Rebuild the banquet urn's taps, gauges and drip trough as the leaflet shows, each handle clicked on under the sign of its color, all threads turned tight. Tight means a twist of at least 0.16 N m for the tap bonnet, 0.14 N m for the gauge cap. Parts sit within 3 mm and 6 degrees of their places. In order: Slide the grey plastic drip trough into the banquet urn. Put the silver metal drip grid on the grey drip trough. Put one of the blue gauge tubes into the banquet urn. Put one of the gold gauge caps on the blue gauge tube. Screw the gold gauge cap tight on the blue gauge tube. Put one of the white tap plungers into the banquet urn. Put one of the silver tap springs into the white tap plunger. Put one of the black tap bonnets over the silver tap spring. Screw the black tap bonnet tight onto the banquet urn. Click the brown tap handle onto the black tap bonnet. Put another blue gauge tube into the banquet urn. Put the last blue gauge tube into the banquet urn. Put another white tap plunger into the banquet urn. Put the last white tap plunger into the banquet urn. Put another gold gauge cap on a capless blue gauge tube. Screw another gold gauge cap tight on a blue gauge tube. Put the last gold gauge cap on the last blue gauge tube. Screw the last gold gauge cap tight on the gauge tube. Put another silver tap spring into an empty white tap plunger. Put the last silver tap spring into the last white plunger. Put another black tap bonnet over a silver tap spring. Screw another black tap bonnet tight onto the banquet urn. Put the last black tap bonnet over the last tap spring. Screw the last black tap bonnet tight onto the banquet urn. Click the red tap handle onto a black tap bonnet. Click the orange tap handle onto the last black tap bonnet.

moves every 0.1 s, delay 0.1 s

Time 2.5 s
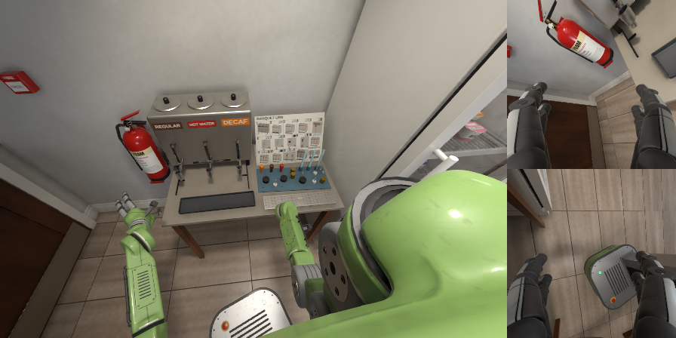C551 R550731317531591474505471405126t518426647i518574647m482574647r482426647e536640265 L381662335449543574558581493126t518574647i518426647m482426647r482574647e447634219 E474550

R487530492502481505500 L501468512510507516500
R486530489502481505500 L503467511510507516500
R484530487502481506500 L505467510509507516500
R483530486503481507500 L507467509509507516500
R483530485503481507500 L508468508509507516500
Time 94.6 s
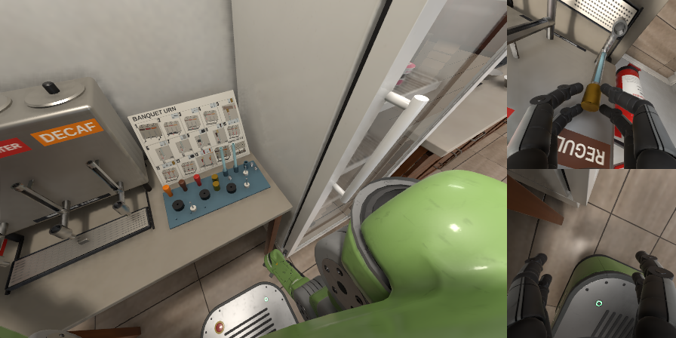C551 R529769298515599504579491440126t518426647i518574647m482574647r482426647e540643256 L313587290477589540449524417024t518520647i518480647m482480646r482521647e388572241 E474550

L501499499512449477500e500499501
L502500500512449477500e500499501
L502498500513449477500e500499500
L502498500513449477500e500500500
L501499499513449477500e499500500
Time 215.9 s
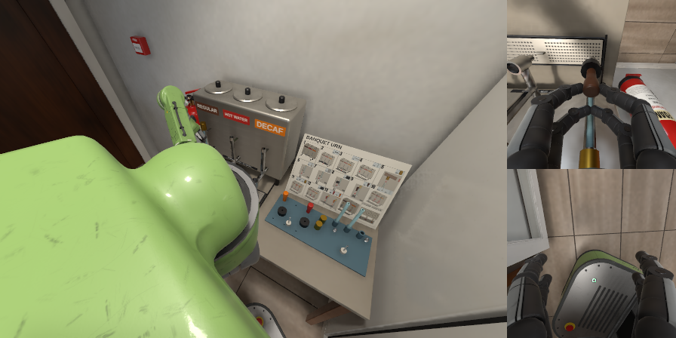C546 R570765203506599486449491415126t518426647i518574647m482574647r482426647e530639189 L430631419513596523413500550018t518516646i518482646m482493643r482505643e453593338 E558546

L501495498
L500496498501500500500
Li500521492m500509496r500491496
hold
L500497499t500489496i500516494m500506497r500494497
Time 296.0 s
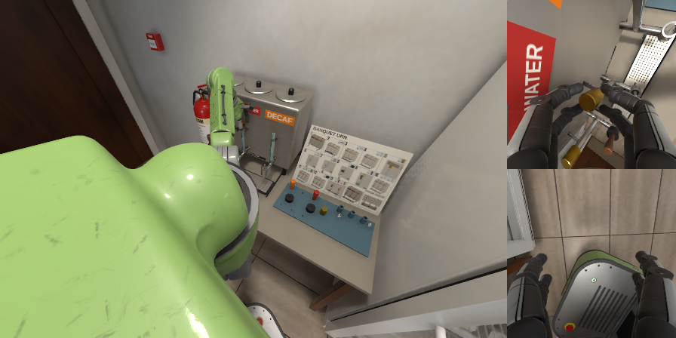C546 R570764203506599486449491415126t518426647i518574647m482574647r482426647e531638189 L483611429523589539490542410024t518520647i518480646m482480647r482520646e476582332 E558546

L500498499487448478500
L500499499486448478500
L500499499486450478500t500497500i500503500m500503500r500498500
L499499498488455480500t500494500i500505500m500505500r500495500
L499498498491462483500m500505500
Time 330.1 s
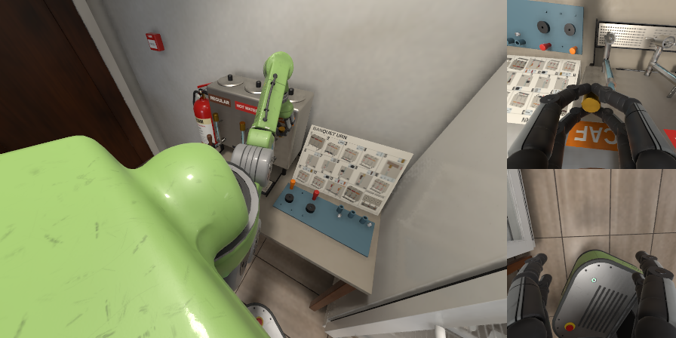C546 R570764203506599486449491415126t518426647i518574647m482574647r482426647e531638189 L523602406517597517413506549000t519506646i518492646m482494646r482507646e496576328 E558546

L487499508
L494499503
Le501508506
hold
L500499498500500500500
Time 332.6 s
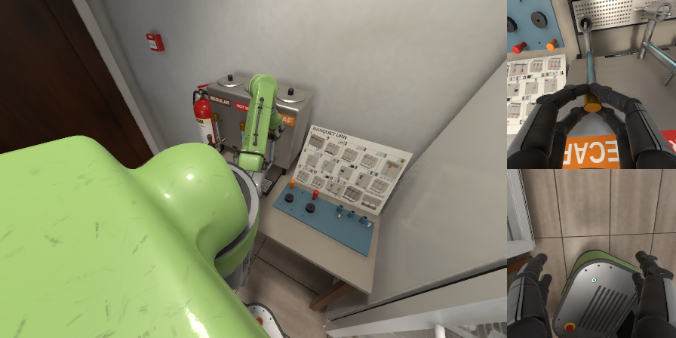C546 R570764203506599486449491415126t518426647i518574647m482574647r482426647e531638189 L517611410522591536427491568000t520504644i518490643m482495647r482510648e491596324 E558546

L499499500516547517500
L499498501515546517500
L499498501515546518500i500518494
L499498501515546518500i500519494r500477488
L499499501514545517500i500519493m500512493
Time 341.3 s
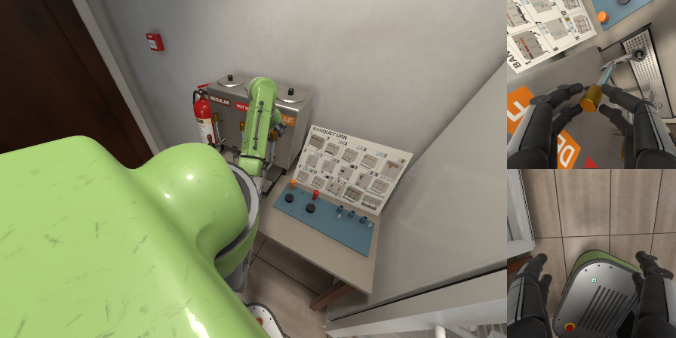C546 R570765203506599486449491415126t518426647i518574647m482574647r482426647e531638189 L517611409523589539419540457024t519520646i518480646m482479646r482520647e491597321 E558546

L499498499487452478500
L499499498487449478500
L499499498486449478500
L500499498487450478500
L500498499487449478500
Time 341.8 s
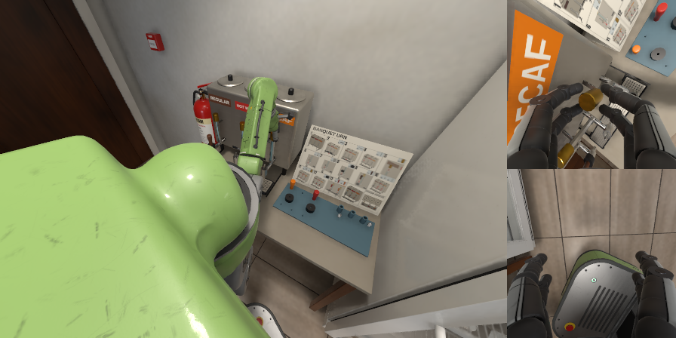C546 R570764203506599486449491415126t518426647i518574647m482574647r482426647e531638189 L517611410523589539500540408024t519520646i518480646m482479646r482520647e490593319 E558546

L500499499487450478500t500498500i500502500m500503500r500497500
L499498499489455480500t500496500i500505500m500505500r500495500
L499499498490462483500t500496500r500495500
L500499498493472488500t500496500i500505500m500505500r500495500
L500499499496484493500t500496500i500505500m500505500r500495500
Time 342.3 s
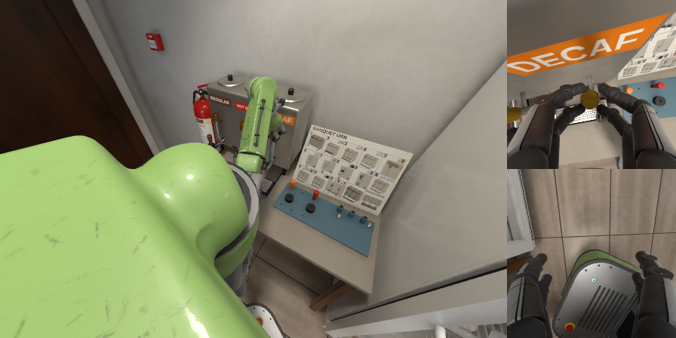C546 R570764203506599486449491415126t518426647i518574647m482574647r482426647e531638189 L517611409523589539576509435017t519516646i518484646m482484647r482516647e490589317 E558546

L500499499503511505500t500496500i500505500m500505500r500495500
L499499498510536516500t500496500i500499500m500505500r500495500
L500499498513549521500t500496500m500505500r500500499
L499499499513551522500t500496500m500499500r500499499
L499499499514551522500t500496500
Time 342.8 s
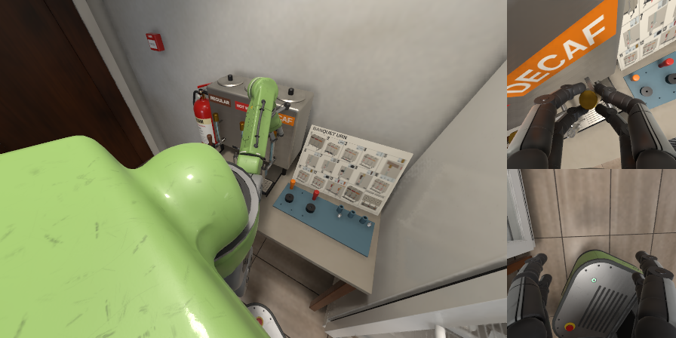C546 R570764203506599486449491415126t518426647i518574647m482574647r482426647e531638189 L517611409523589539539529412011t519510646i518483647m482490647r482514647e490591318 E558546

L500499499514551522500t500500499i500503499m500502499r500497499
L500499499514551522500t500496498i500510496m500511496r500489496
L500498499514551522500t500494497i500513495m500514495r500487495
L500499498513551522500m500512495r500488495
L500498498513551523500t499495497i500510496m500511495r500491496
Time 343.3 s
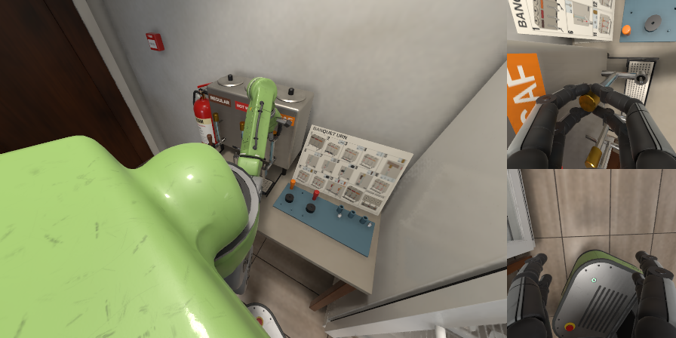C546 R570764203506599486449491415126t518426647i518574647m482574647r482426647e531638189 L517611410523589540443546431000t519505645i518490645m482495645r482508645e490596320 E558546

L500498497514551522500t499495498i500510496m500512494r500489495
L501498497514551522500t498495498i500512495m500513493r500488495
L501498497515551522500i500513495m500516492r500488495
L501498497515551523500t497495498i500514494m500518490r500487493
L500499497516552523500i500515494m500519489r500485492
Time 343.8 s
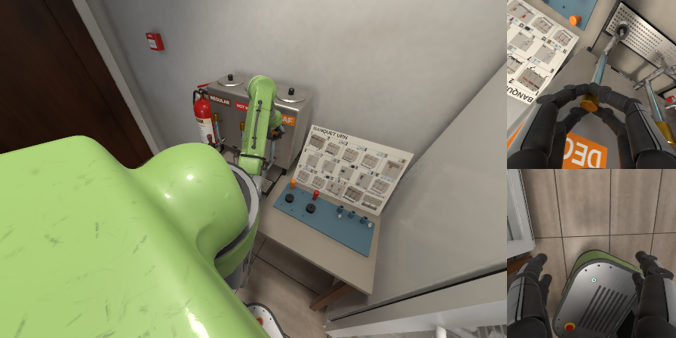C546 R570764203506599486449491415126t518426647i518574647m482574647r482426647e531638188 L517611409524590537405514526000t521502642i518490644m482494648r482508646e491599324 E558546

L500499497517552522500
L499500498517551521500
L499499499517551521500
L498499499516551521500
L499499500516551520500
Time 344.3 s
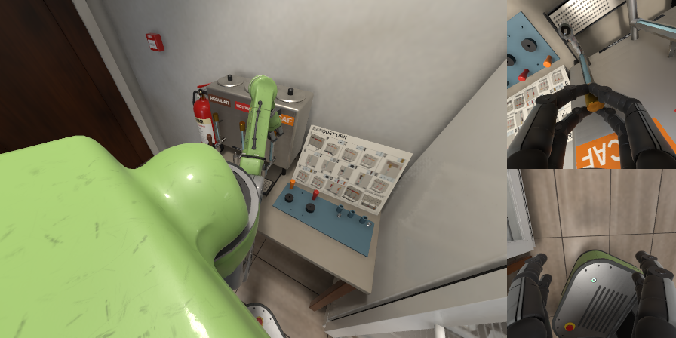C546 R570764203506599486449491415126t518426647i518574647m482574647r482426647e530638189 L517611409522590537458475587000t521502643i518491643m482497645r482511647e491602327 E558546

L499499501516551520500
L499499501515550520500t499494498m500513493r500480490
L499499500513545518500t499500500i500510497m500505497r500487494
L500499500511538515500t499510502i500498500m500491501r500500498
L500500500509528512500t499517503i500490502m500482503r500509500
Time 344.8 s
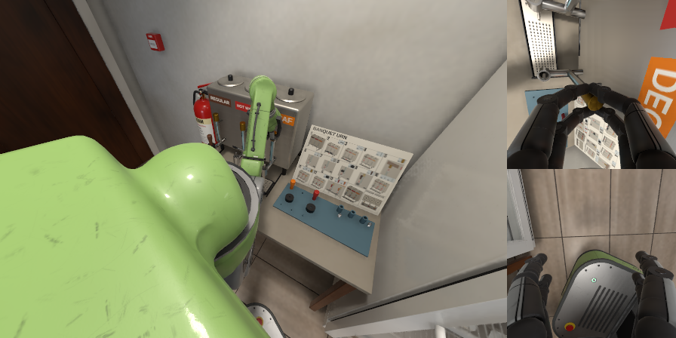C546 R570764203506599486449491415126t518426647i518574647m482574647r482426647e531638189 L517611409523590538548456576000t520503644i518491644m482499643r482510646e492606329 E558546

L500499499505516507500t499518503i500489502m500482504r500510501
L500499499498490496500t498514502m500482504r500511501
L500499499491464484500t499506501m500491502r500505501
L500499498487451479500t499500500m500497500
L499498498487449478500t500498500m500501500
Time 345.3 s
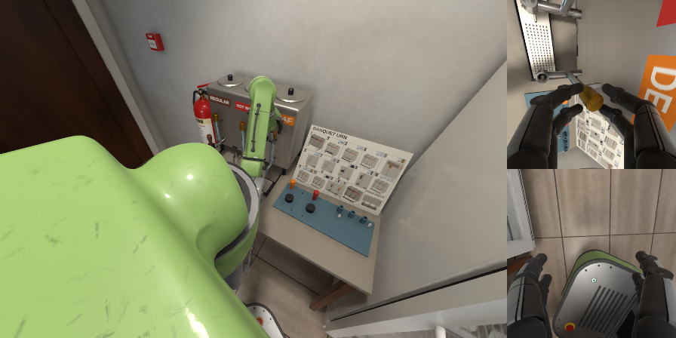C546 R570764203506599486449491415126t518426647i518574647m482574647r482426647e531638189 L517612409523589539535455582026t518523647i518480646m482479647r482521647e492607328 E558546

L499498498487449478500r500499500
L499499499487449478500
L500499499487449478500
L500499499487449478500
L500499498486449477500
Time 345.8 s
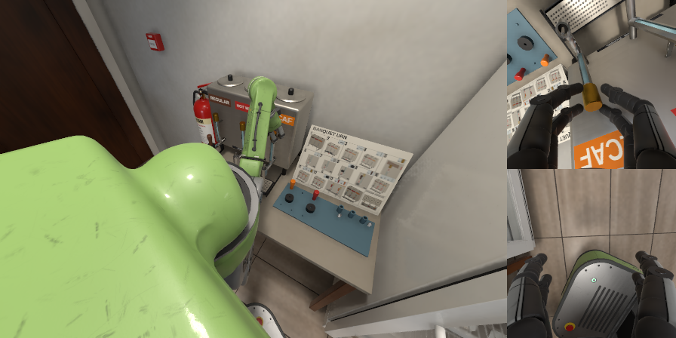C546 R570764203506599486449491415126t518426647i518574647m482574647r482426647e531638189 L517611410523589539440481578024t518520647i518480646m482480647r482520647e491602325 E558546

L499499498487450477500
L499499498487449478500
L500499498487449478500
L500499498486449478500
L499499499486450477500
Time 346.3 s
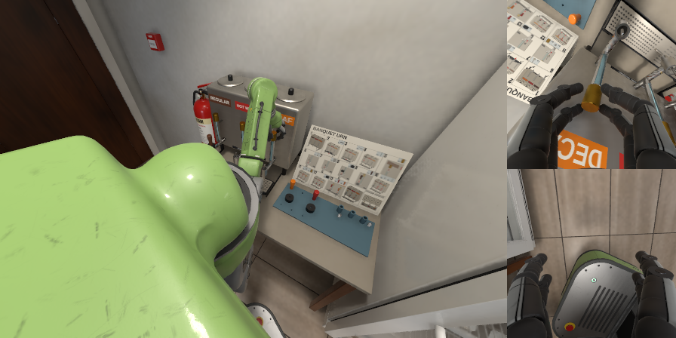C546 R570764203506599486449491415126t518426647i518574647m482574647r482426647e531638189 L517612409523589539403526498024t518520647i518480646m482480647r482520647e491598321 E558546

L499498499487449477500
L499499499487449478500
L500498498487449478500
L500498498487449478500
L500499498487450478500
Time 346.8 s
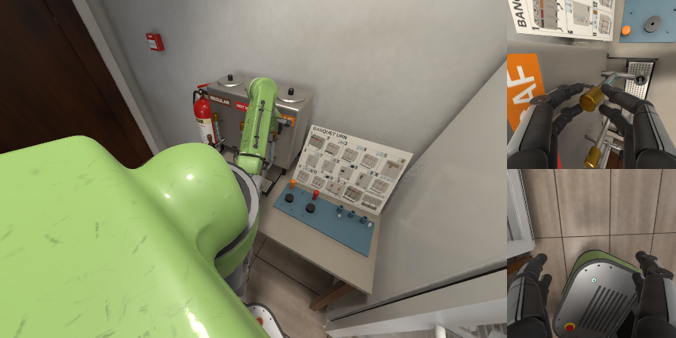C546 R570764203506599486449491415126t518426647i518574647m482574647r482426647e531638189 L517611409523589540461546420024t518520647i518480646m482480647r482520647e490592318 E558546

L500499499487450478500
L499499499487449478500
L499498499487450478500t500497500i500502500m500503500r500497500
L499499498488455480500t500494500i500504500m500505500r500495500
L499499498490462483500i500504500m500505500r500495500
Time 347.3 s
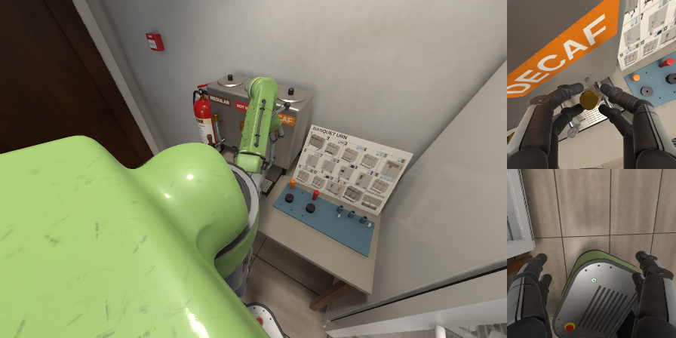C546 R570764203506599486449491415126t518426647i518574647m482574647r482426647e531638189 L517611410522589539555522419022t518519647i518481646m482481647r482519647e490590317 E558546

L500499499493472488500t500494500i500504500m500505500r500494500
L500498499496484493500t500494500i500504500m500505500r500494500
L500499499503510504500t500494500i500505500m500505500r500494500
L499499498510536515500t500497500i500505500m500505500r500494500
L499499498513549521500t500497498i500504498m500504498r500494497
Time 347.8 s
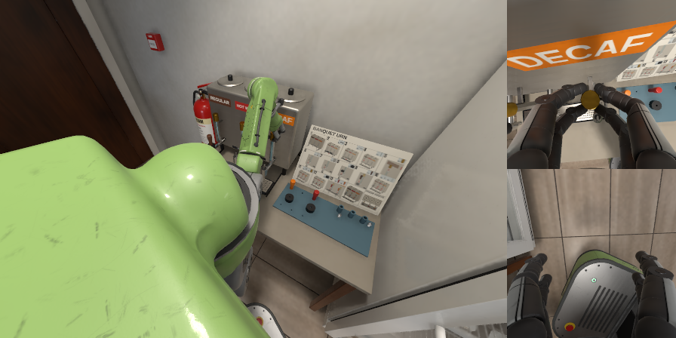C546 R570764203506599486449491415126t518426647i518574647m482574647r482426647e531638189 L517611410523589539571512431008t518510647i518486647m482488647r482513648e490590317 E558546

L499500499514551523500t500493496i500512494m500511495r500485493
L500500500514551523500t500489494i500520490m500517491r500478488
L500499499514551522500t500488494i500520490m500517491
L500498500514551522500t500491496i500519492
L500498499514552522500t500496498i500514494m500511495r500482492
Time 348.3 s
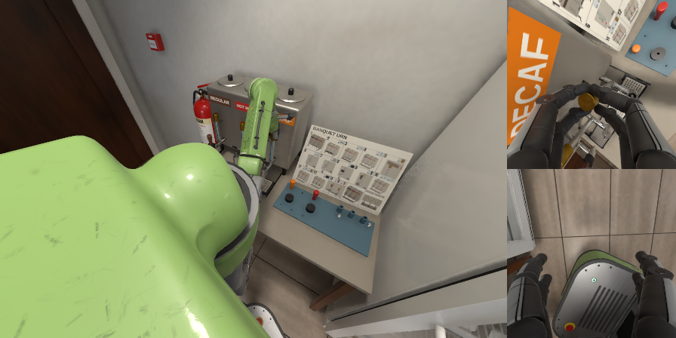C546 R570764203506599486449491415126t518426647i518574647m482574647r482426647e531638189 L517612409522589539480544412000t519503643i518489645m482494644r482511646e490594319 E558546

L500497498514551522500t499498500i500509497m500507497r500489496
L500497497514552522500t499498500i500509496m500507497r500489496
L500497497514551522500t499498500i500511496m500509496r500488495
L501498497514552522500t498497500i500514495m500511494r500488495
L501499497515552523500t498497499i500516493m500513492r500485492
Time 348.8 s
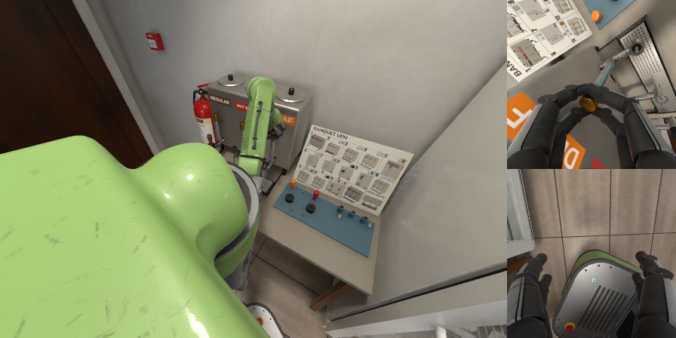C546 R570764203506599486449491415126t518426647i518574647m482574647r482426647e531638188 L517612409524589538408534479000t521498641i518491644m482495646r482505645e491598321 E558546

L500499496516551523500i500517493m500515491
L500500496516551523500
L499500496515548521500r500482491
L498500497511531514500i500519492
Lr500481490
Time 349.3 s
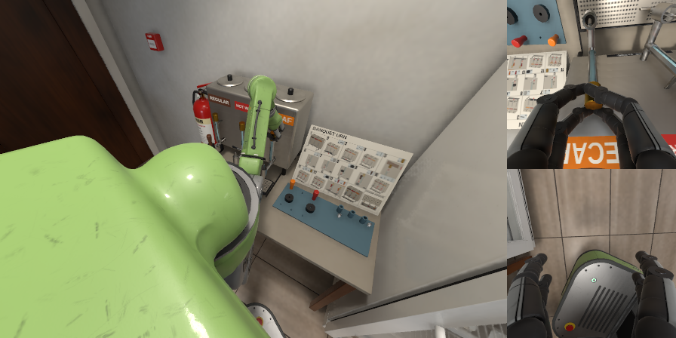C546 R570764203506599486449491415126t518426647i518574647m482574647r482426647e530638189 L518611409524590537423495564000t521496640i518489645m482498645r482506646e491600325 E558546

L497501498
Le503524514
hold
hold
L497500497507520508500
L496501497512540517500
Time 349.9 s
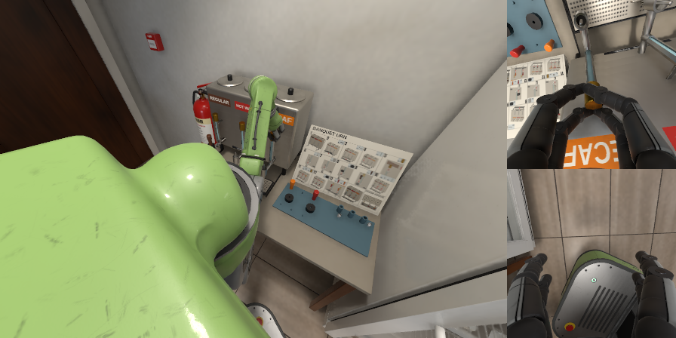C546 R570764203506599486449491415126t518426647i518574647m482574647r482426647e530638189 L518611409523590538426491567000t521495639i518488646m482499644r482506646e491601325 E558546

L496501498515550521500m500510493
L496501499515550522500
L496501500515551522500i500522490
L497501501514550521500t498502502i500518492m500506497r500486493
L498500501513545519500t499507503i500513494m500501499r500492496
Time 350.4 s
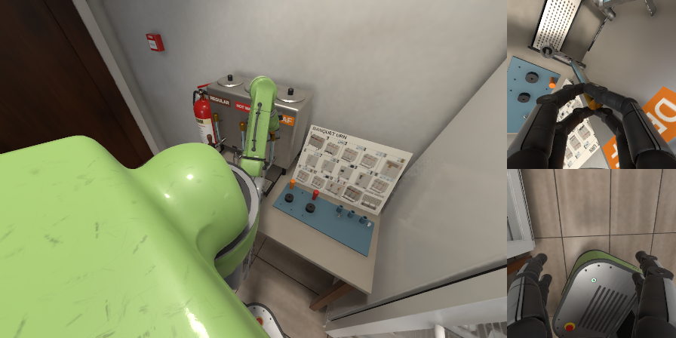C546 R570764203506599486449491415126t518426647i518574647m482574647r482426647e530638189 L517612409523590538507460591000t520496640i518487647m482499643r482506646e492605328 E558546

L499500500511537516500t499516505i500501498m500490502r500505499
L500500500508528512500t499522505i500493499m500483503r500513501
L500501500504516507500t499522505i500491500m500481504r500516502
L501500500497490496500t498520504i500492501m500482504r500518504
L501500500491464485500t498513502m500493501r500517503
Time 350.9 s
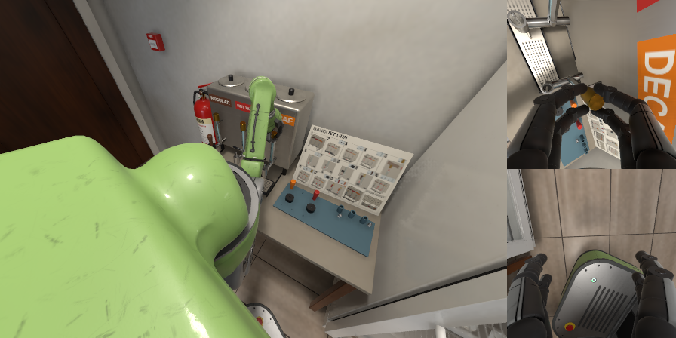C546 R570764203506599486449491415126t518426647i518574647m482574647r482426647e531638189 L517612409523589538565457562015t520515645i518484646m482486645r482510644e492608330 E558546

L500499499488451479500t499502501m500499500r500505501e499497495
L499499498487449478500t500496500r500499500
L499498498487449477500r500496500
L499499498486449477500
L500499499486449478500
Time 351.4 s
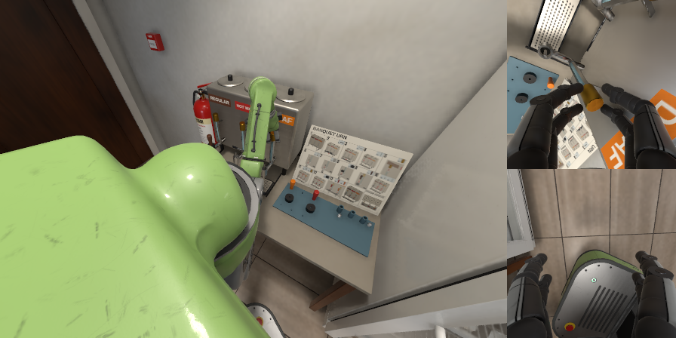C546 R570764203506599486449491415126t518426647i518574647m482574647r482426647e531638189 L517612409523589539486464592025t518521647i518480646m482479647r482522647e492605327 E558546

L500499499487449478500
L500499498487450478500
L499499498487450478500
L499498498487449478500
L500499498487449478500e499494496
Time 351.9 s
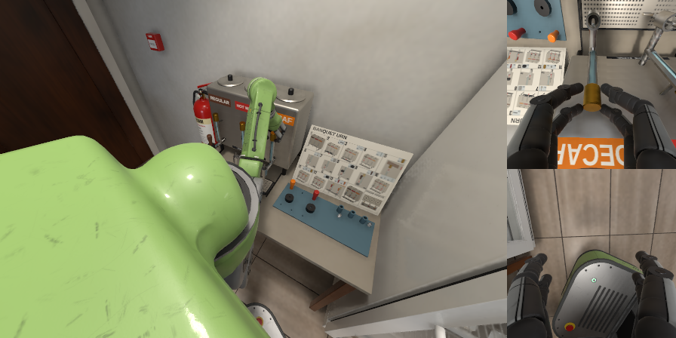C546 R570764203506599486449491415126t518426647i518574647m482574647r482426647e531638189 L517612409523589539410504544024t518521647i518480646m482479647r482520647e491601323 E558546

L500499499486449477500
L500499499486450477500
L499499499487449478500
L499499498487449478500
L500499498487450478500
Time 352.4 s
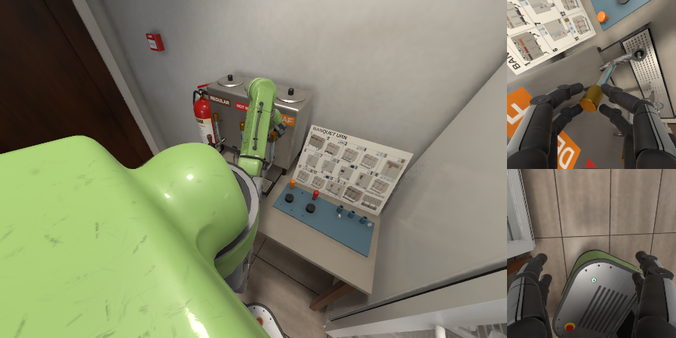C546 R570764203506599486449491415126t518426647i518574647m482574647r482426647e531638189 L517612410523589539422541452024t518521647i518480646m482479647r482520647e490596320 E558546

L500498498487449478500
L499498499487449478500
L499499499487449477500
L499499499487449477500
L500499498487450478500t500496500i500502500m500503500r500496500
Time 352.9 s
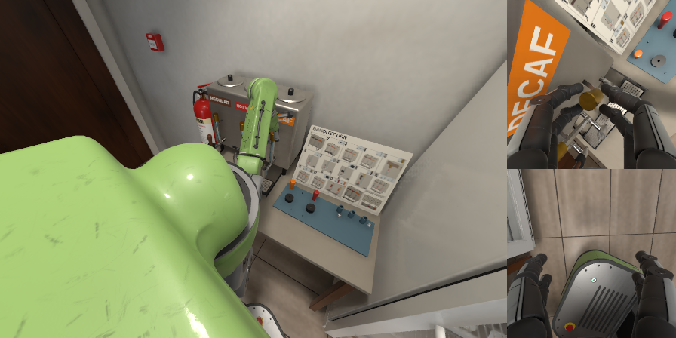C546 R570765203506599486449491415126t518426647i518574647m482574647r482426647e531638189 L517612410523589540510538408024t518521647i518480646m482479647r482520647e490591317 E558546

L500499498488455481500t500494500i500504500m500505500r500494500
L500499498490462484500t500494500i500505500m500505500r500494500
L499499499493472488500t500494500i500505500m500505500r500494500
L499499499496485493500t500494500i500505500m500505500r500494500
L499498499503511504500t500494500i500499500m500505500r500494500
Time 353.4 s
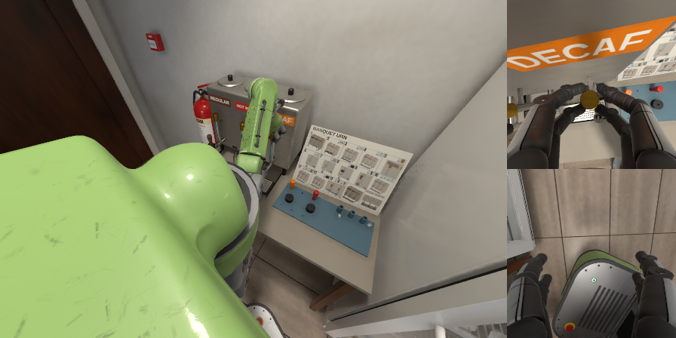C546 R570765203506599486449491415126t518426647i518574647m482574647r482426647e531638189 L517612409522589539578508438013t518514647i518485647m482485647r482514647e490590317 E558546

L499499498510536515500t500497500i500499500m500505500r500499500
L499499498513548521500t500497499i500504499m500503499r500494498
L499499499514551522500t500493496i500515495m500510495r500485493
L500499499514551522500t500488494i500521492m500517492r500478490
L500499500514551522500i500520491r500478489
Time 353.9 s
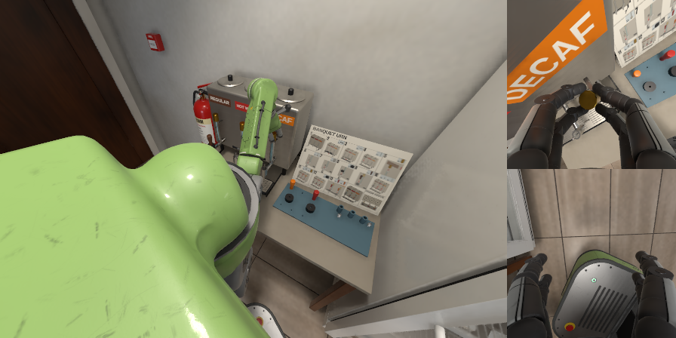C546 R570765203506599486449491415126t518426647i518574647m482574647r482426647e531638189 L517612409523589539529532410006t519507646i518485647m482490646r482514648e490593318 E558546

L500499500514551522500t500494497i500516493m500512494r500480491
L500498499514552522500t499498499i500510496m500509496r500483493
L500498498514551522500t499501501i500505499m500504498r500489496
L500498498514551522500t499501501m500503499
L500498497515552523500t499500501i500506498m500505498r500493497
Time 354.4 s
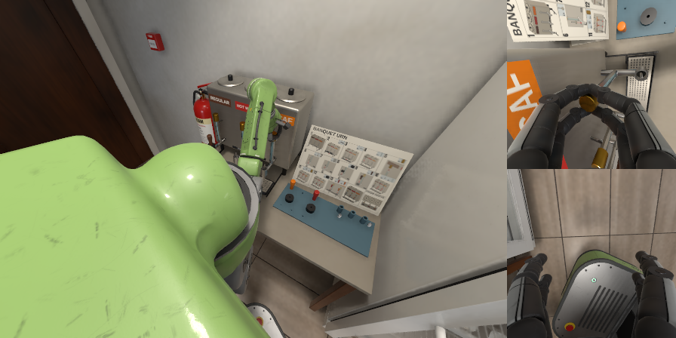C546 R570764203506599486449491415126t518426647i518574647m482574647r482426647e531638189 L517612409523589539436544437000t519501643i518493644m482495645r482505645e490597320 E558546

L501499497515552523500t499500501i500509497m500508496r500491496
L501499497515551523500t498500501i500511495m500510494r500489495
L501499497515551523500t498500501i500513494m500512493r500487494
L500500497515551523500t498500501i500515494m500513493r500485493
L499500497515551522500t498500501i500516494m500514492r500482491
